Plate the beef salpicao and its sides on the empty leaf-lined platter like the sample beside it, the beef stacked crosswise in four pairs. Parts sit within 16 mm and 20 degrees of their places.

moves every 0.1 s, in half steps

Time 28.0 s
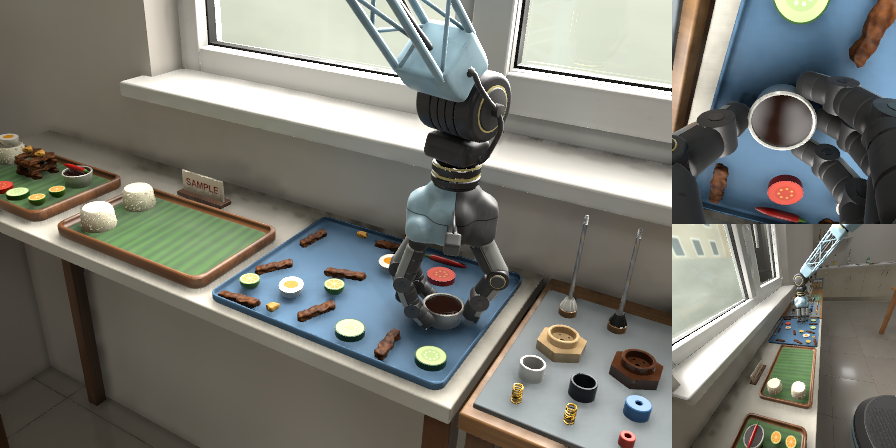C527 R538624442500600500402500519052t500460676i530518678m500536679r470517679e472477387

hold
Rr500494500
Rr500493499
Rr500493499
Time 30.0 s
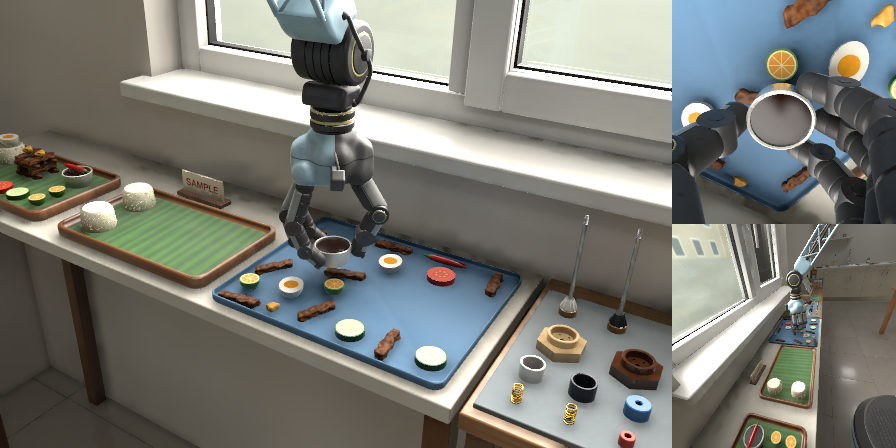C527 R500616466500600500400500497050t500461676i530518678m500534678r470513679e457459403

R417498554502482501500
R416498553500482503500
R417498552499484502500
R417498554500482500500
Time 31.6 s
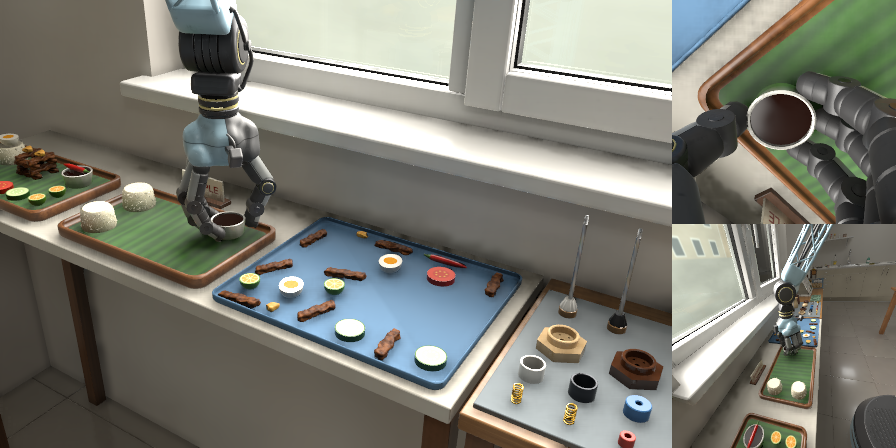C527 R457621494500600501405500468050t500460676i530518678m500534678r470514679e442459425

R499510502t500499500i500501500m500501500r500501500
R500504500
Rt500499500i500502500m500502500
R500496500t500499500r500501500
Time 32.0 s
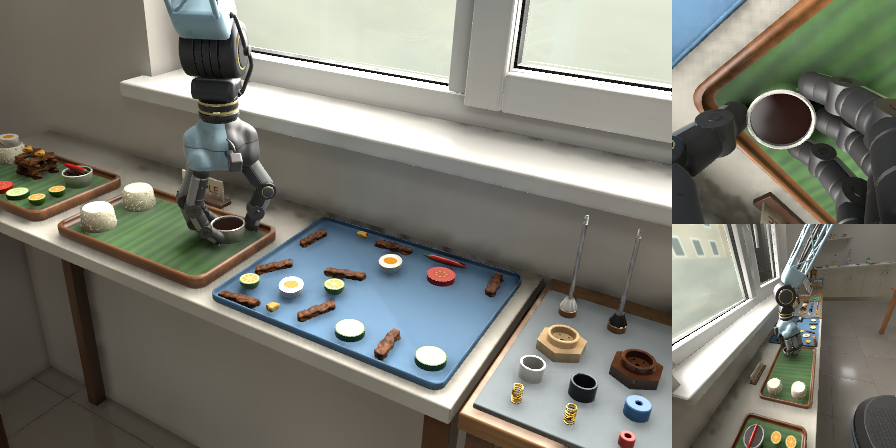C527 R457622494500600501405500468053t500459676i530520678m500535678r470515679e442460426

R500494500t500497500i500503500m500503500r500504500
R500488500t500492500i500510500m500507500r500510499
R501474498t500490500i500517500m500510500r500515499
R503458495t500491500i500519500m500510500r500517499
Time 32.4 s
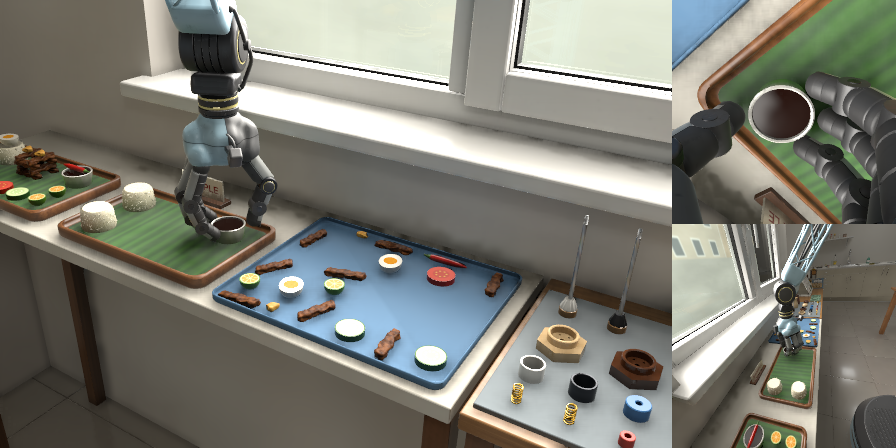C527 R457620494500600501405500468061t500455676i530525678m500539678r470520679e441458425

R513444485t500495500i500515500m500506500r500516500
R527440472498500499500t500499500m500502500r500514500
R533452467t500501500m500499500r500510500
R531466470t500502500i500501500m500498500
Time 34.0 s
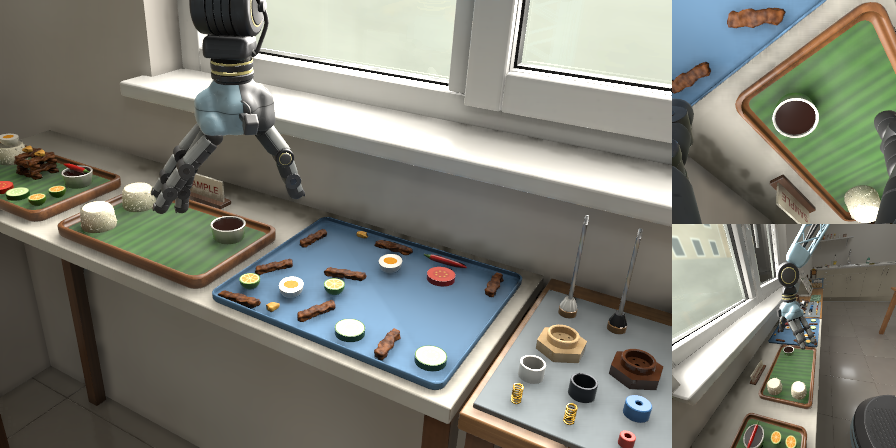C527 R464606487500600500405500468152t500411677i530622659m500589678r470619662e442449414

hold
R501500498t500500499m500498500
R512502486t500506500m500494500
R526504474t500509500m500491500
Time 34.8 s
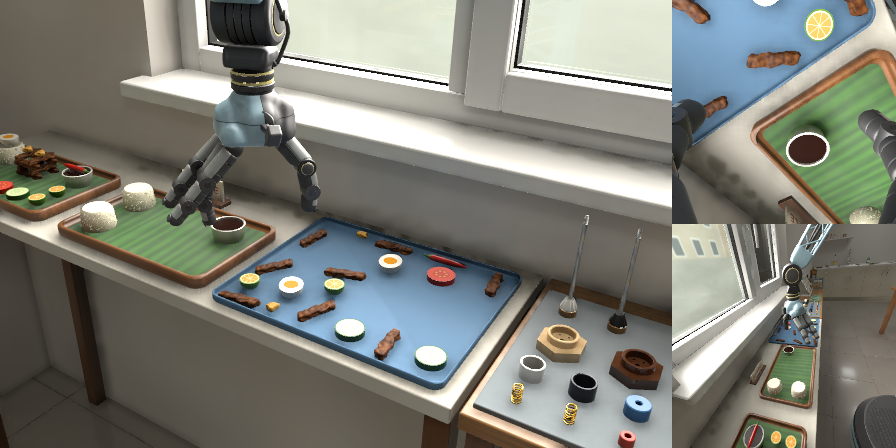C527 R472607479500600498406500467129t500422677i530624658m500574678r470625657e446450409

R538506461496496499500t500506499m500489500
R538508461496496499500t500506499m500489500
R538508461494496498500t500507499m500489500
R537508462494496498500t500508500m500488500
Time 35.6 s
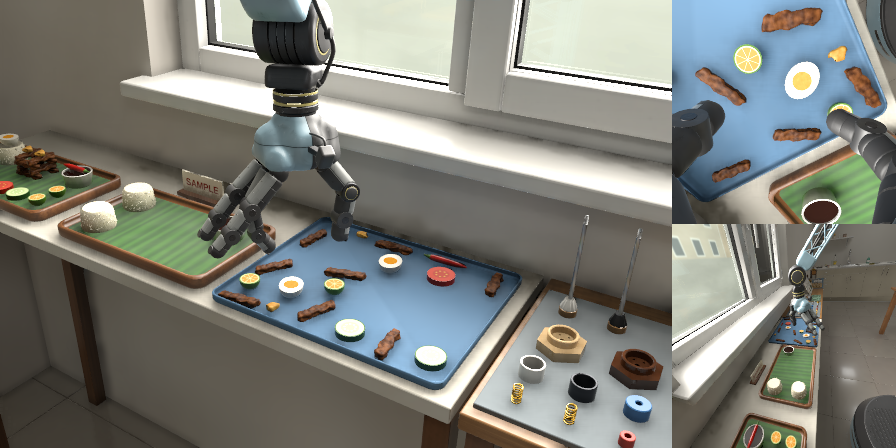C527 R489611462502600491409498460081t500439676i530624658m500544675r470625657e452453402

R537506462496496499500t500509500m500489485
R539506462496496499500t500510500m500494490
R538506461494496498500t500510498m500496492
R538508461494496498500t500510493m500497496
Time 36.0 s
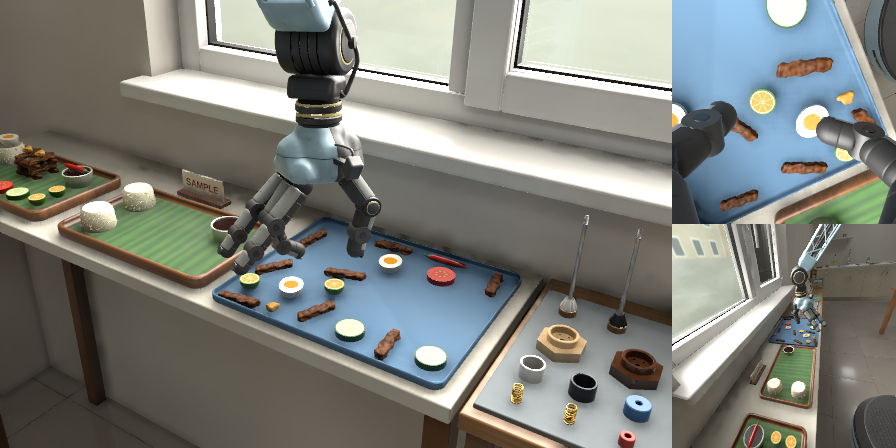C527 R498612453503599487410497457062t500450675i530624658m500535661r470625657e455455399

R537508462494496498500t500511488m500498498
R537508462494496498500t500511485
R537508462494496498500t500509490m500499500
R538506461496496499500t500503501i500498501m500496499r500496503
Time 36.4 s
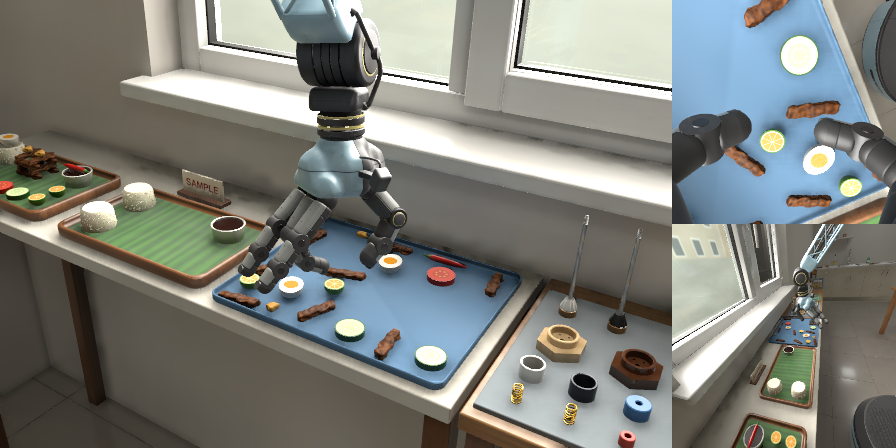C527 R506614445504599484411496455046t500464661i530624658m500533660r470625657e458457396

R538506461496496499500t500496504i500501499m500499500r500501500
R538506461495494497500t500498498m500501500
R538508463495496497500t500501496m500501500r500502498
R538508463494496498500t500502498i500501499m500497499r500497503
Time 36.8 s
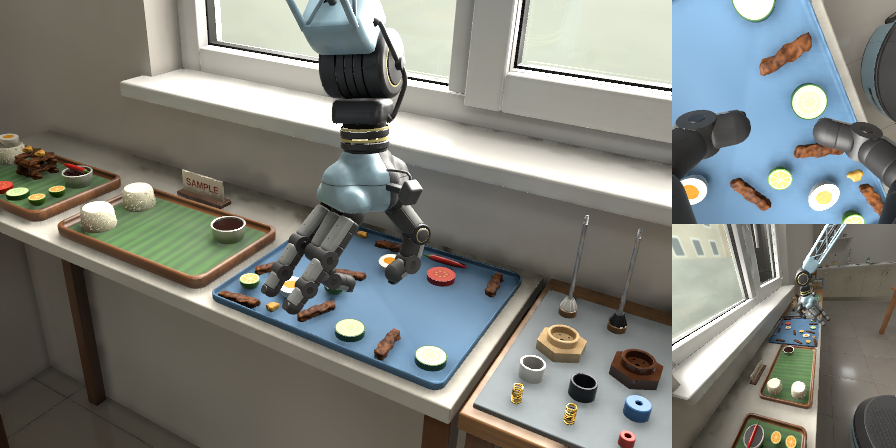C527 R514615437506598481412496452047t500463660i530623659m500532660r470624657e461459393

R538510461496496499500t500500499i500502498m500501500r500501500
R537508462496494499500t500501499m500499500r500501500
R537508462495496497500t500502498i500504496m500502501
R537510462495496497500t500502498
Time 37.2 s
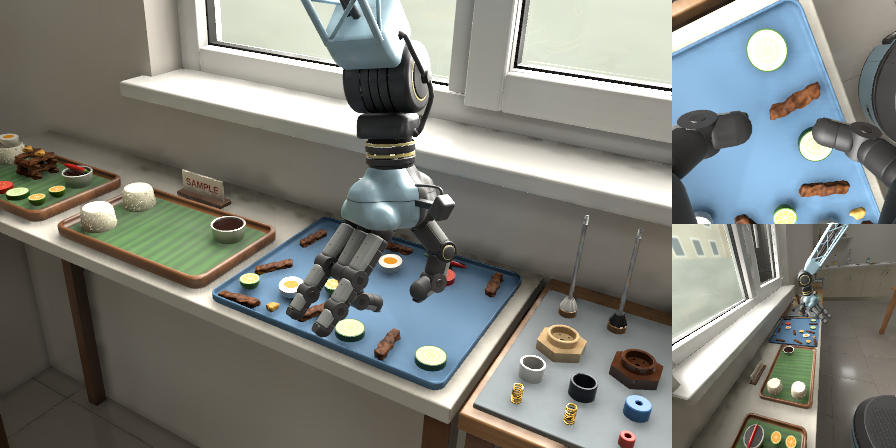C527 R521617430507597478414495449045t500463659i530622660m500532660r470624657e463462390

R534514465494496498500
R531512466494496498500
R528514471495496497500i500504496
R525514476495494497500
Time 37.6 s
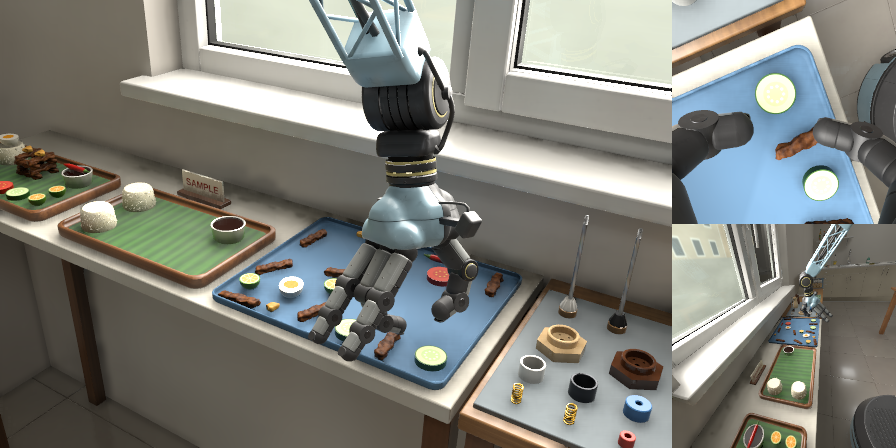C527 R528620422509596474416494446045t500465658i530622659m500533660r470625657e466465389

R518516481
R515518486497496498500
R509518491
R502516497
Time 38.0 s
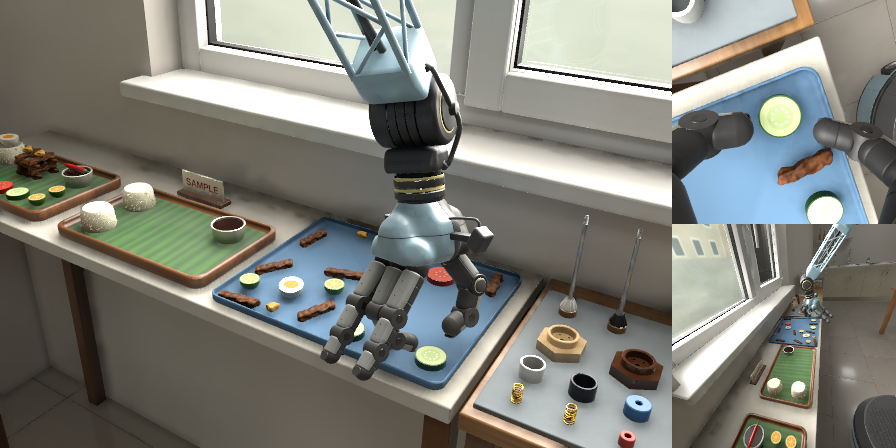C527 R531624419511596473417494444045t500465658i530622659m500533660r470625657e467468390

R498510499
R500504500
hold
hold
R497514500i500503497m500498500
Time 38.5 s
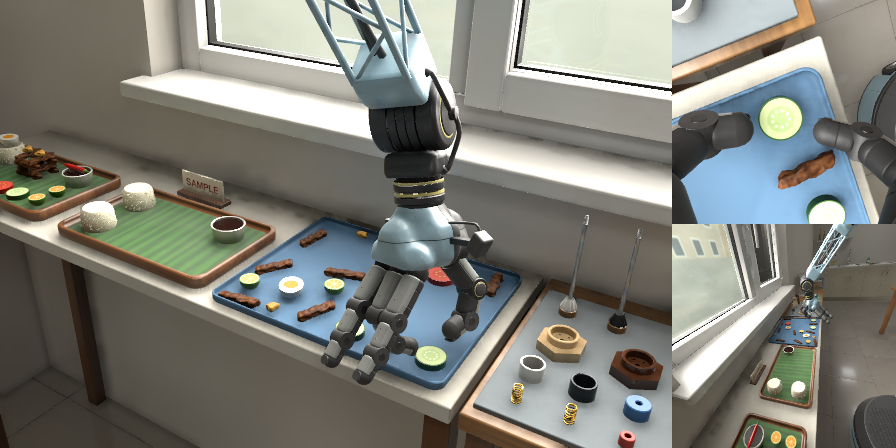C527 R531625419511596473417494444045t500465658i530622659m500533660r470625657e468469390

R497526500t500503500m500495500
R499526502499500502500
R500514500t500504500i500503497m500495500
Rt500506500m500495500
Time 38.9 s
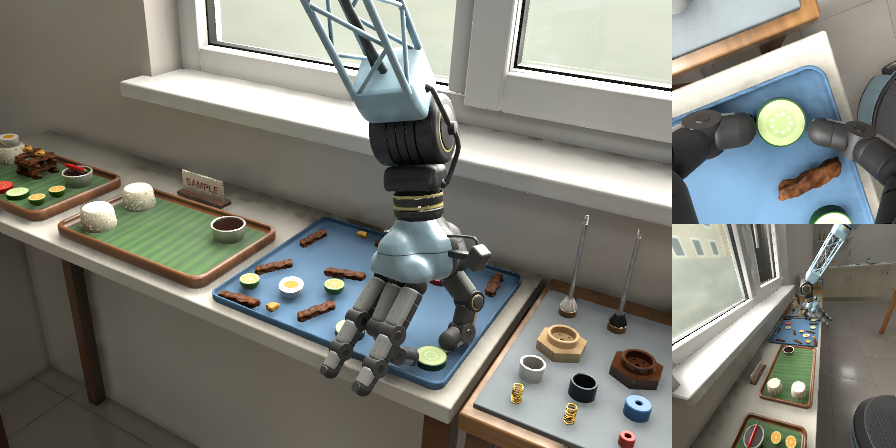C527 R531630419510595472417493445038t500467658i530621660m500528660r470625657e469473391

R500502500m500495500
Rm500495500
Rt500500499i500503497m500498499r500499501
Ri500500499m500497498r500495504
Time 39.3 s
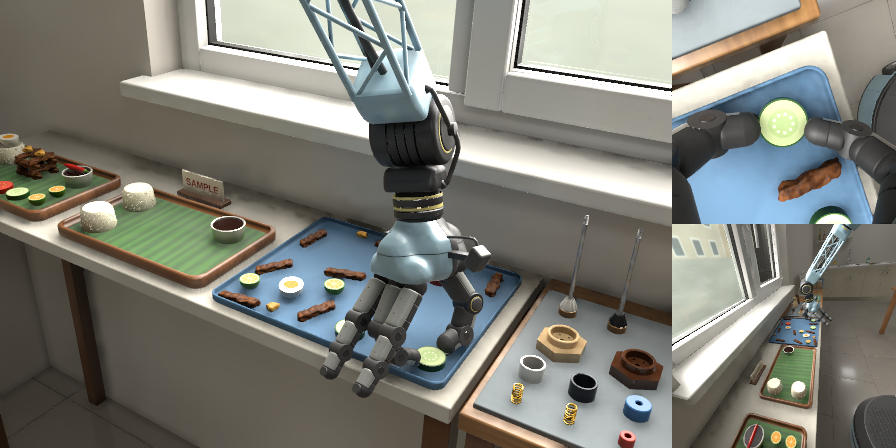C527 R531630419510595472417493445033t500470659i530621661m500526661r470625657e469473391

Ri500499501r500494505
Rt500502499i500499501m500496499r500493505
Rr500493506
Ri500499500m500497500r500493505
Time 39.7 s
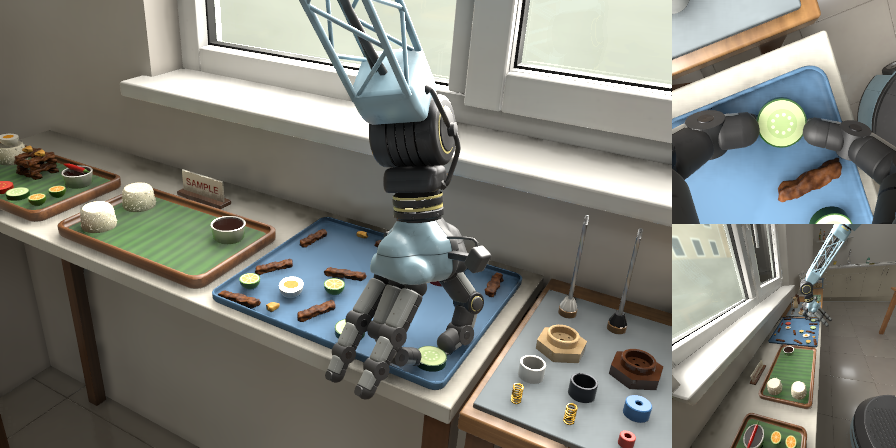C527 R531630419510595472417493445032t500469658i530618663m500525660r470617663e469473391

R500498500i500499500m500498500
R500494500i500501499r500500499
R500492500t500501500i500498501r500502499
R497488500i500498501r500503498
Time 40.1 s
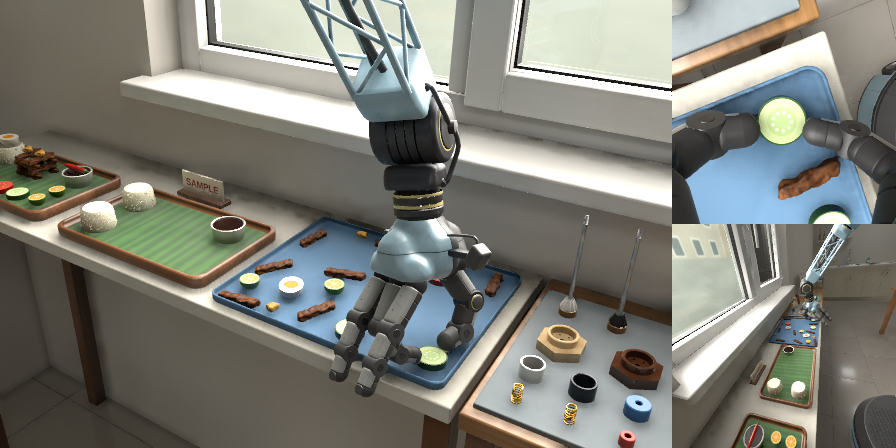C527 R531629419510595472417493445031t500470658i530618663m500524660r470613666e469472391

R488478506i500499501r500502499
R477468515m500499500r500501499
R452470533500506500500i500502499r500502498
R429480545500510500500t500502500i500501499m500498500
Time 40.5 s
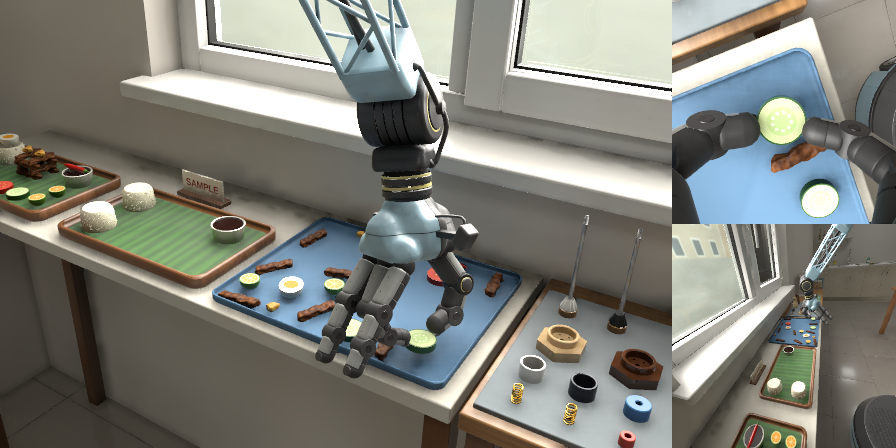C527 R527624422511595472417493445031t500470658i530617664m500524660r470616664e466467393

R415486555500516500500m500498499r500502498
R411492557500520500500i500501499
R410496559500522500500
R408498557499524502500i500501499
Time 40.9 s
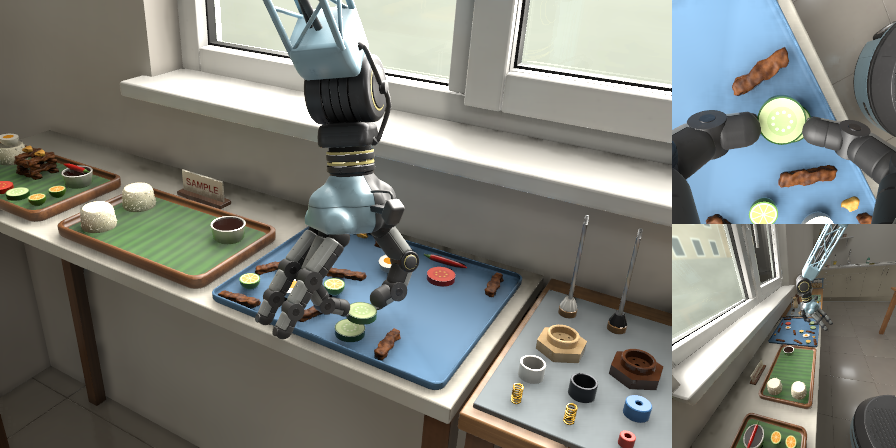C527 R509622433508596471411494456031t500470658i530617663m500524660r470618662e458461402

R408498557499524502500r500501500
R410498559499524502500
R410498559500524503500
R410498559502524501500
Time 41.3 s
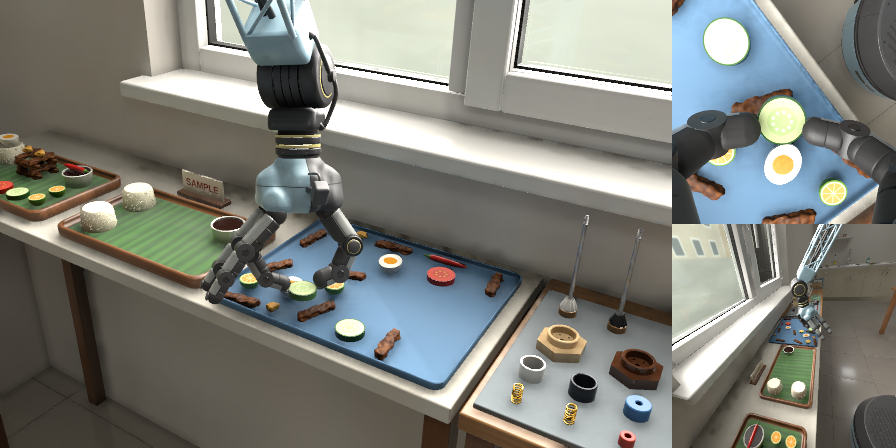C527 R490621445502595470404494472031t500470658i530618662m500524660r470619662e451459412

R410498559500522500500r500501499
R408498557499522502500
R408498557500522503500
R411498557502524501500r500499500
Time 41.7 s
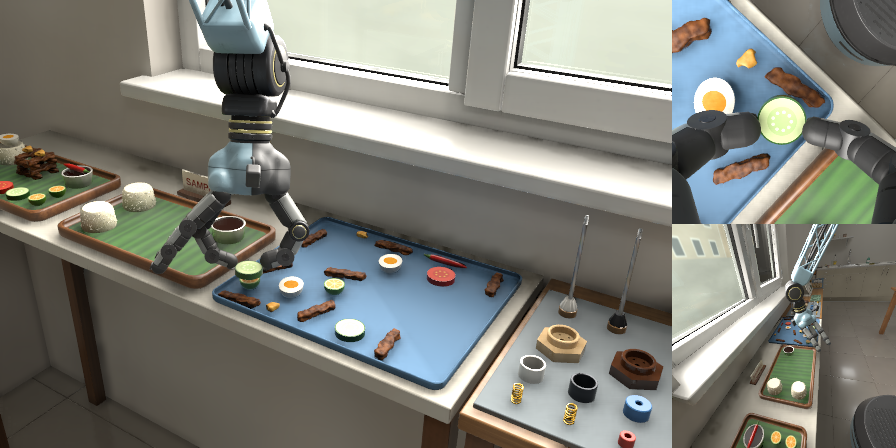C527 R468621459496595470401493491031t500470658i530618662m500524660r470620661e444458421

R410498559500524500500
R410500559499524502500
R411502557500522503500
R416504553502522501500
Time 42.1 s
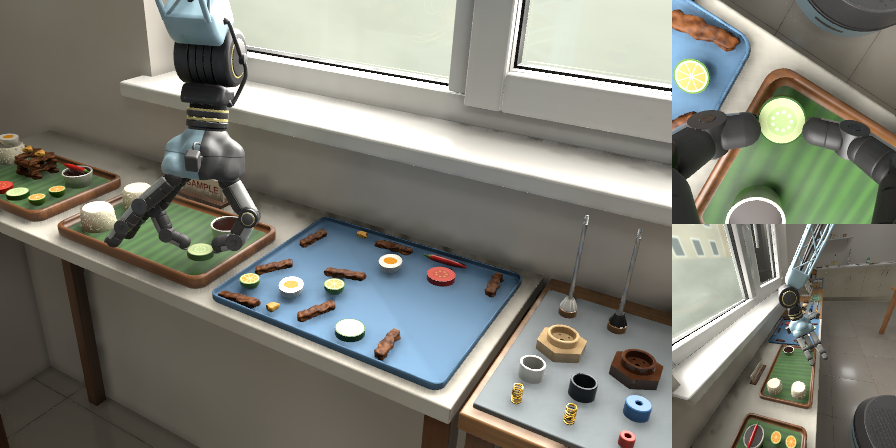C527 R449621471491595471401493508031t500470658i530618662m500524660r470618662e437458429

R426508546502518501500
R439514538502514501500
R464520523500508500500
R482522512500504500500
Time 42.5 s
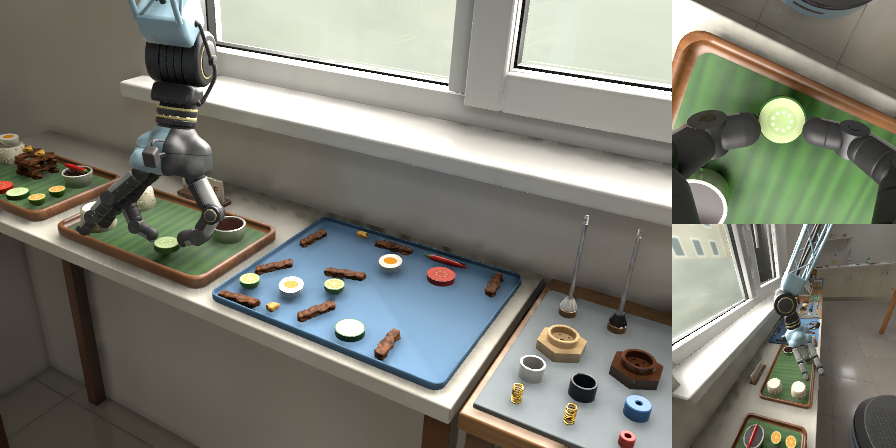C527 R437623479488595473402493519031t500470658i530618662m500524660r470618662e432460436

R495514504
hold
hold
hold
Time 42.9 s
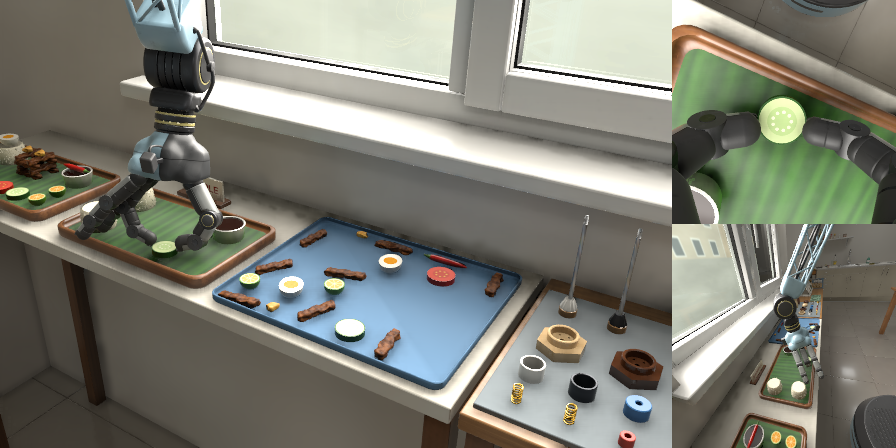C527 R435625480488595473402494519031t500470658i530618662m500524660r470618662e432462437

R498506499t500501499
R498510499t500501500m500499500
R498508499t500499500m500501500
R500504500
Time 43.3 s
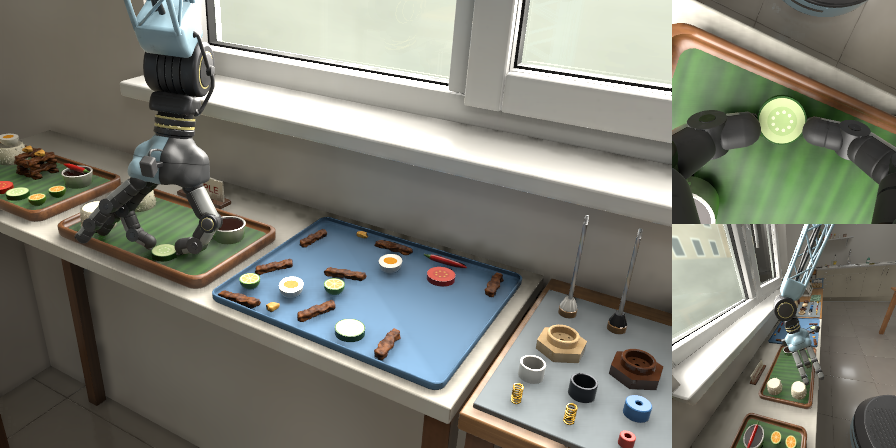C527 R435627480488595473402493519031t500470658i530618662m500524660r470618662e432463437

Rt500498500m500502500
R501496498t500498500
R510482493t500496500m500504500
R523470485502498501500t500494500i500503498m500507500r500503498
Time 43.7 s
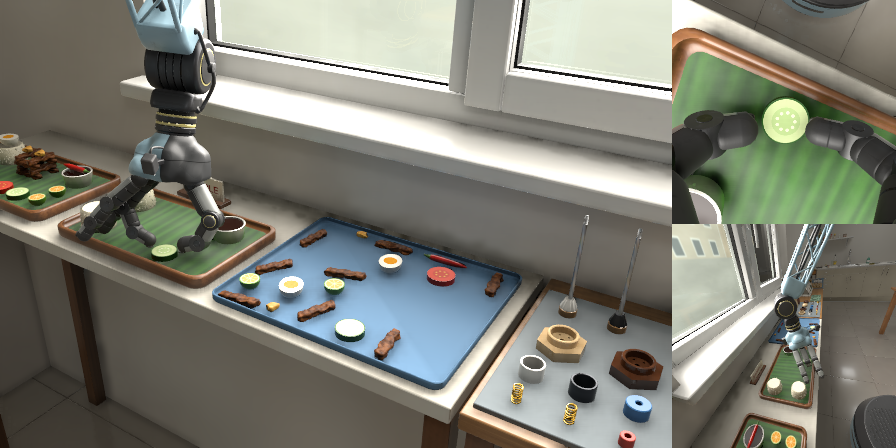C527 R437625479488596473402493519037t500468658i530618662m500527660r470618662e432462436

R550472467503496500500t500496500i500505496r500505497
R575480450506492499500i500505496r500505496
R587490439507486500500
R593496438510482500500i500502498
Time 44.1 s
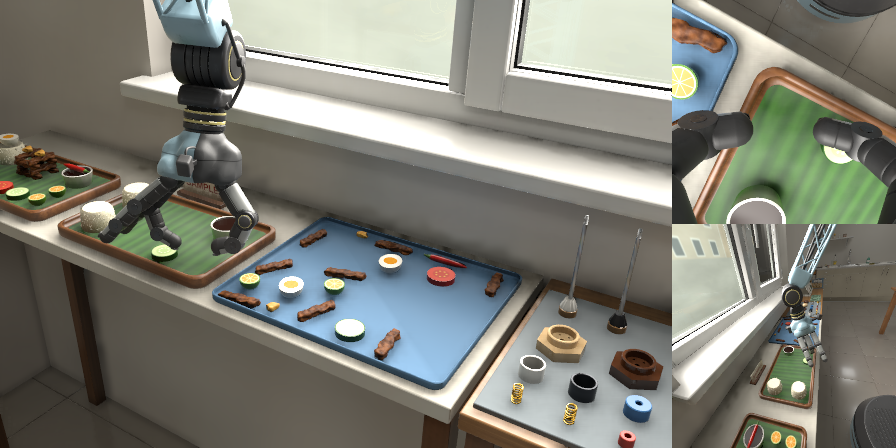C527 R452621468490597476401493511045t500464658i530623658m500533661r470623658e438457426

R593498438511480498500r500501499
R593500438513478499500i500501499r500501499
R594502437513478499500t500501500
R594502437513478499500
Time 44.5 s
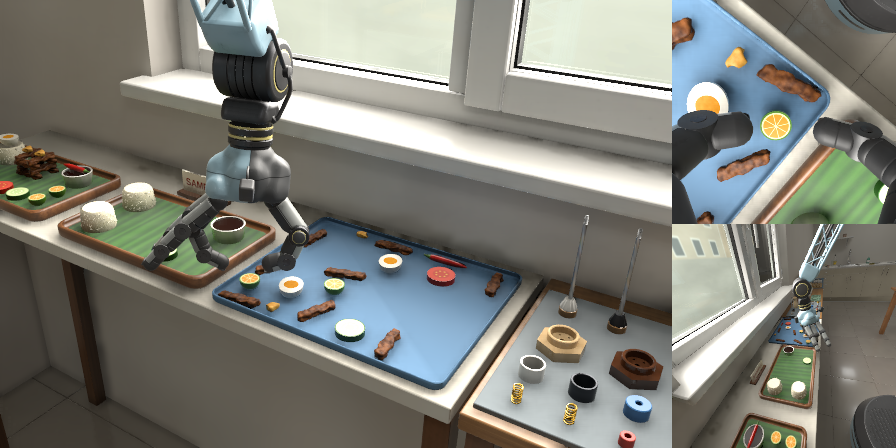C527 R469621457493598483400493497045t500464658i530624657m500533661r470624657e448455412

R593502438513478499500
R593500438512480501500
R594502437513480502500
R591504437513480502500
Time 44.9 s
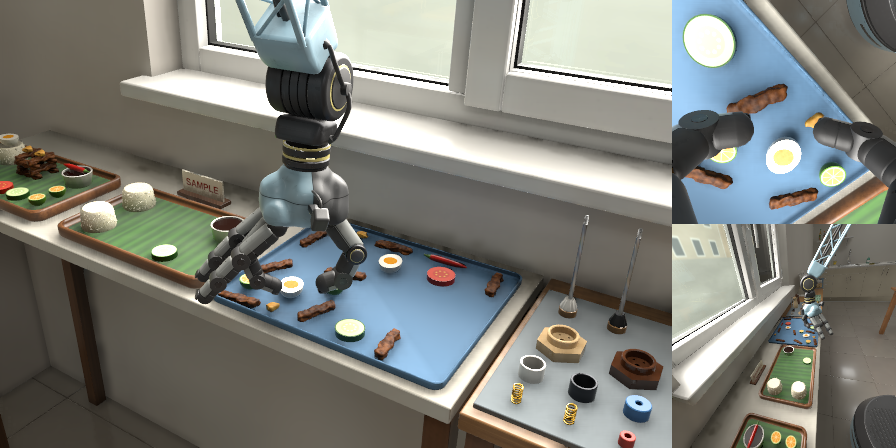C527 R492622442494600492403493478045t500465658i530625657m500533661r470624657e459457394

R582506443512482501500
R570508454509484501500
R550514467506490502500
R532514479503496500500
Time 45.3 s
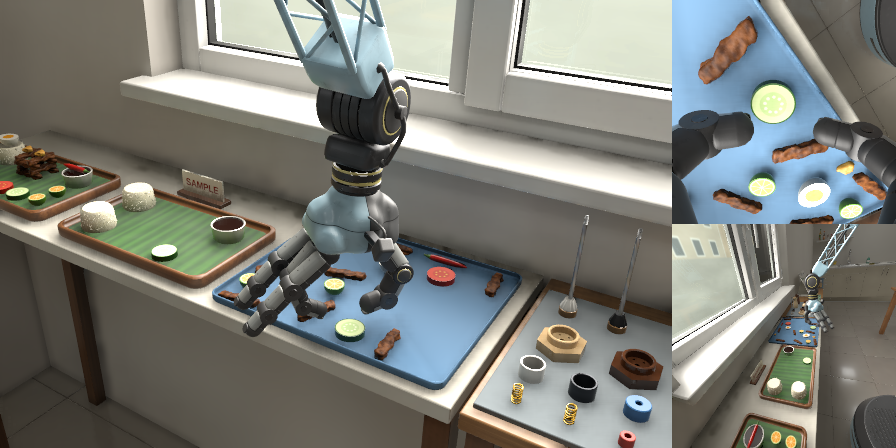C527 R505624434493600498405493468045t500465658i530625657m500533661r470624657e467463379

R514510490501498498500
hold
R500500500500500500500
hold
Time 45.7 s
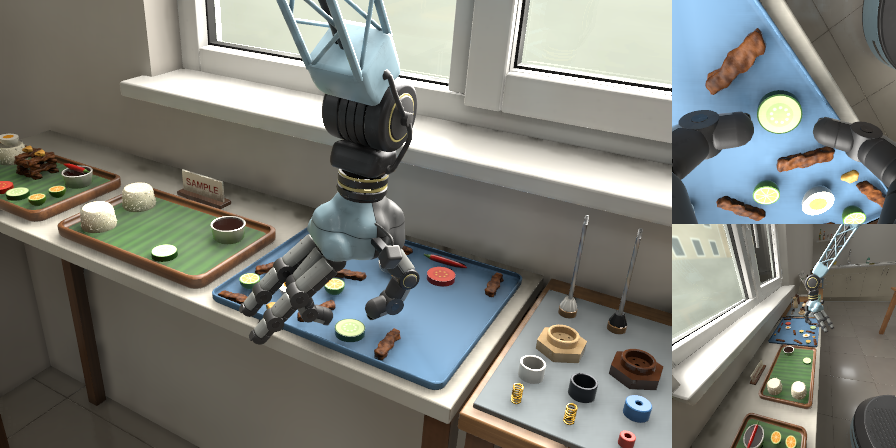C527 R506625433493600498406493468045t500465658i530625657m500533661r470624657e468464378

hold
R499514502m500498500
R499526502t500503500m500494500
R499524502
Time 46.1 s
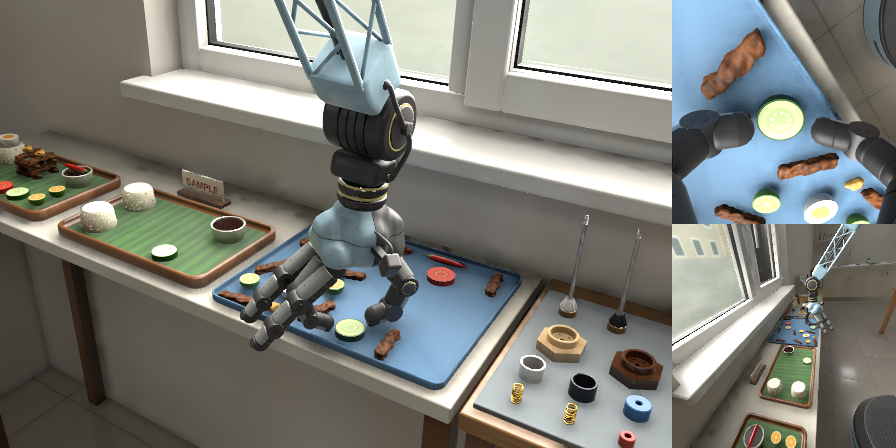C527 R506628433493600498406493468041t500466658i530625657m500530661r470624657e469466378

R500512500t500504500m500494500
R500504500t500506500m500494500
R500502500m500494500
Rt500501500m500498500
